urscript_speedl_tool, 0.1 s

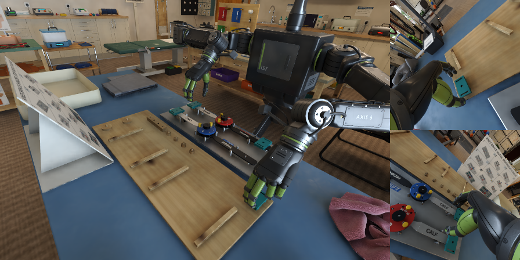R 22 317 742, -2 100 0, -75 -1 -66, 63, tips 15 8 124, 24 86 126, 6 86 126, -10 40 66, -21 39 59. L 181 390 325, 0 100 -1, 75 0 66, 70, tips 15 -4 125, 24 -89 125, 6 -89 125, -10 -40 66, -21 -39 60. Base. Camera 440, 2 55 84, 100 -4 0

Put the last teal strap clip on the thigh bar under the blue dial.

speedl(in_tool([0.000, 0.000, 0.000, 0.00, 0.00, 0.00]), a=5) # right
rq_move(88) # right
set_thumb([0.000, 0.000, 0.000]) # right
set_index([0.000, 0.000, 0.000]) # right
set_middle([0.000, 0.000, 0.000]) # right
set_ring([0.000, 0.000, 0.000]) # right
set_little([0.000, 0.000, 0.000]) # right
speedl(in_tool([-0.001, -0.008, 0.002, 0.00, 0.00, 0.00]), a=5) # left
rq_move(68) # left
set_thumb([0.000, 0.000, 0.000]) # left
set_index([0.000, 0.000, 0.000]) # left
set_middle([0.000, 0.000, 0.000]) # left
set_ring([0.000, 0.000, 0.000]) # left
set_little([0.000, 0.000, 0.000]) # left
set_base([0.000, 0.000, 0.00])
